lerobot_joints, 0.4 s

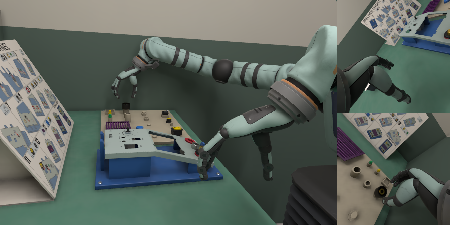R joints 74 75 -32 63 104 -81 18, 687 -477 70, 0 0 -100, 99 11 0, 42, tips 13 12 105, 20 66 105, 5 67 105. L joints 120 76 -83 132 98 -87 105, 503 132 104, 0 0 -100, -99 15 0, 81, tips 13 10 103, 17 -88 105, 3 -88 105. Torso joints 102. Base. Camera 661 447 294, -15 -94 -29, -99 13 7
{"right_j1.pos": 73.9, "right_j2.pos": 75.2, "right_j3.pos": -31.7, "right_j4.pos": 62.7, "right_j5.pos": 103.7, "right_j6.pos": -80.8, "right_j7.pos": 18.1, "right_grip.pos": 52, "right_thumb_x.pos": 12.5, "right_thumb_y.pos": 11.8, "right_thumb_z.pos": 104.8, "right_index_x.pos": 20.2, "right_index_y.pos": 66.4, "right_index_z.pos": 105.3, "right_middle_x.pos": 5.0, "right_middle_y.pos": 66.5, "right_middle_z.pos": 105.5, "left_j1.pos": 120.5, "left_j2.pos": 76.3, "left_j3.pos": -82.5, "left_j4.pos": 132.3, "left_j5.pos": 97.7, "left_j6.pos": -87.0, "left_j7.pos": 105.4, "left_grip.pos": 100, "left_thumb_x.pos": 12.8, "left_thumb_y.pos": 9.6, "left_thumb_z.pos": 103.2, "left_index_x.pos": 17.2, "left_index_y.pos": -88.1, "left_index_z.pos": 104.6, "left_middle_x.pos": 3.2, "left_middle_y.pos": -88.2, "left_middle_z.pos": 105.1, "t1.pos": 102.2, "forward.pos": 0.0, "left.pos": 0.0, "turn_left.pos": 0.0}

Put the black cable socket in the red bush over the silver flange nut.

{"right_j1.pos": 73.0, "right_j2.pos": 75.4, "right_j3.pos": -31.7, "right_j4.pos": 64.1, "right_j5.pos": 103.2, "right_j6.pos": -80.0, "right_j7.pos": 18.8, "right_grip.pos": 52, "right_thumb_x.pos": 12.6, "right_thumb_y.pos": 11.6, "right_thumb_z.pos": 104.8, "right_index_x.pos": 20.3, "right_index_y.pos": 66.4, "right_index_z.pos": 105.2, "right_middle_x.pos": 5.0, "right_middle_y.pos": 66.1, "right_middle_z.pos": 105.4, "left_j1.pos": 120.5, "left_j2.pos": 76.3, "left_j3.pos": -82.5, "left_j4.pos": 132.3, "left_j5.pos": 97.7, "left_j6.pos": -87.0, "left_j7.pos": 105.4, "left_grip.pos": 100, "left_thumb_x.pos": 12.6, "left_thumb_y.pos": 10.4, "left_thumb_z.pos": 103.1, "left_index_x.pos": 17.3, "left_index_y.pos": -88.1, "left_index_z.pos": 104.6, "left_middle_x.pos": 3.3, "left_middle_y.pos": -88.3, "left_middle_z.pos": 104.9, "t1.pos": 102.2, "forward.pos": 0.0, "left.pos": 0.0, "turn_left.pos": 0.0}
